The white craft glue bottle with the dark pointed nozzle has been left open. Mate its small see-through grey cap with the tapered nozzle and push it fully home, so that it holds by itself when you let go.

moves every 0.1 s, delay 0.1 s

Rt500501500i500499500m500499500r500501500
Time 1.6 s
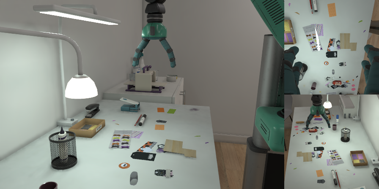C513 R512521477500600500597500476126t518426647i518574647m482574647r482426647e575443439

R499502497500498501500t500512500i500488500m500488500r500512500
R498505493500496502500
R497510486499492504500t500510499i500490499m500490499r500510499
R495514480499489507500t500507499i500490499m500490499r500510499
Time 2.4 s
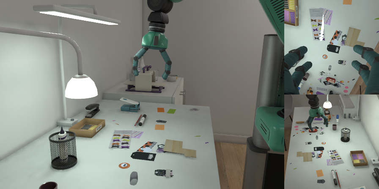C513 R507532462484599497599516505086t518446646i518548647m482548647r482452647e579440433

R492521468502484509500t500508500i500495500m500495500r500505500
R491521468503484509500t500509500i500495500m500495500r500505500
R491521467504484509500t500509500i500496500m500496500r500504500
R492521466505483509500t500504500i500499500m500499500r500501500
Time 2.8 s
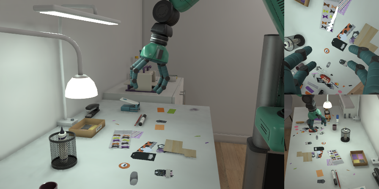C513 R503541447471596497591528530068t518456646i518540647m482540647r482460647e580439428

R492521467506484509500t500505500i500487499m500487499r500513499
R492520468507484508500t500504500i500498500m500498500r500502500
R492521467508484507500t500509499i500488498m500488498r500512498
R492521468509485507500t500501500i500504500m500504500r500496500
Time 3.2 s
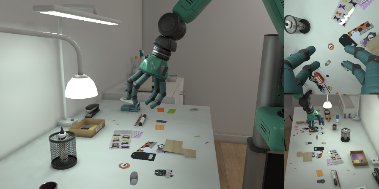C513 R499550433461592498577534554055t518463646i518533646m482533646r482467646e577440422

R492521468510485506500
R492520469510485506500i500507501m500507501r500493501
R492520469510485506500t500499500
R493520471511485505500
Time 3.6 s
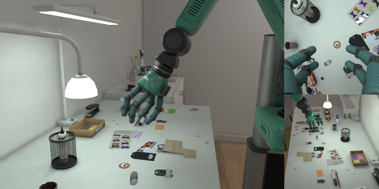C513 R495559420452588502559530575060t518462646i518537646m482537646r482463646e570443416

R494521472512486504500
R494521473512486504500
R495523474513486504500
R495524476513487503500
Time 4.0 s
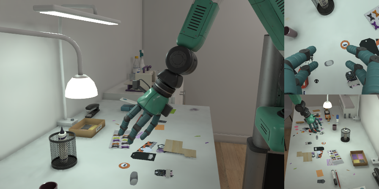C513 R493569408446584508540518590060t518462646i518538647m482538647r482462647e561449407

R496524480513488503500
R497522485512489502500
R498521489509492501500
R498518494505496500500
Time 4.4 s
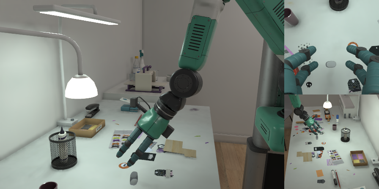C513 R492579401442581513525502597060t518462646i518538647m482538647r482462647e552457398

R499512498502499499500
hold
hold
R500501500t500501500i500499500m500499500r500501500
R500506500t500503500i500496500m500496500r500504500
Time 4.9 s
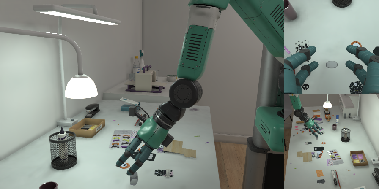C513 R491582401443581514524500597060t518462646i518538647m482538647r482462647e550459397

R500511499t500505499i500492499m500492499r500508499
R501515499t500505500i500495500m500495500r500505500
R501517500t500504500i500495500m500495500r500505500
R500515500t500504501i500496501m500496501r500504501
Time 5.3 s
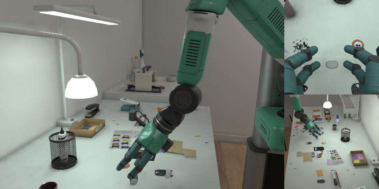C513 R491587401443581514524500597049t518467646i518532646m482532646r482468646e546464396

R500510500t500504500
R500504500t500502500i500496500m500496500r500504500
Rt500506499i500491498m500491498r500509498
Rt500502500i500496499m500496499r500504499
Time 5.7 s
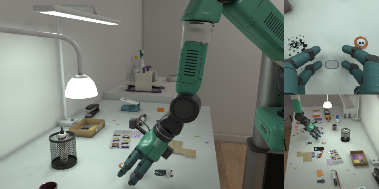C513 R491590401443581514524500597041t518471646i518527647m482527647r482472647e544466396

Rt500506499i500492498m500492498r500508498
Rt500508501i500492501m500492501r500508501
Rt500511501i500496501m500495501r500505501
Rt500503501i500498501m500503501r500497501
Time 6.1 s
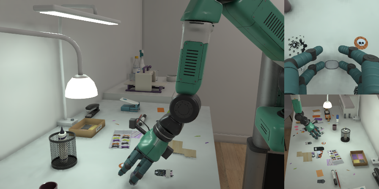C513 R491590401443581514524500597024t518479646i518518646m482521647r482479647e544466396

Rt500502500m500499499r500501499
Rt500502499i500495499m500492498r500508498
Rt500506498i500491497m500488497r500512497
hold
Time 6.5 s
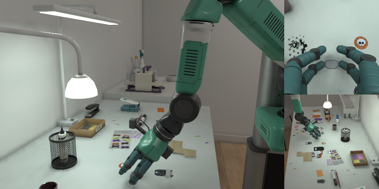C513 R491590401443581514524500597016t518484646i518516646m482521647r482479647e544466396

hold
Ri500499499
hold
hold
Ri500500501
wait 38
R500493500500500501500
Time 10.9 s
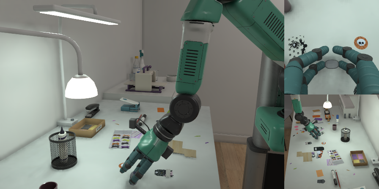C513 R491590401443581514524500597006t518488645i518510644m482521647r482479647e544466396

R498484501499500502500
R493473504497499502500
R487466508495498501500
R478463511495498501500
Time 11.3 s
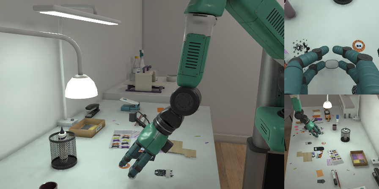C513 R489582402441580511523503597006t518488645i518510644m482521647r482479647e550458400

R472464514495497501500
R466469515496496500500
R463472518498496500500
R460475518499496500500
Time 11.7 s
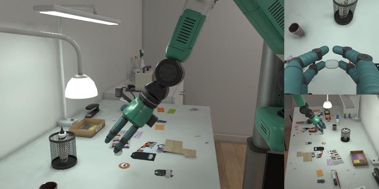C513 R476567407440580503519510598006t518488645i518510644m482521647r482479647e555453409

R459478517500495500500
R457482518502494500500
R456485518503494500500
R456488518504495499500
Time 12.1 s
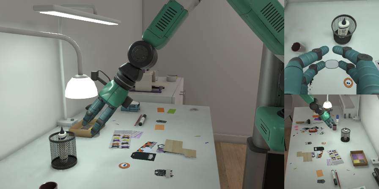C513 R458558415441580499511508599006t518488645i518510644m482521647r482479647e550458415

R456491517505495499500
R459495517505495499500
R464499515505496499500
R473502511503498501500
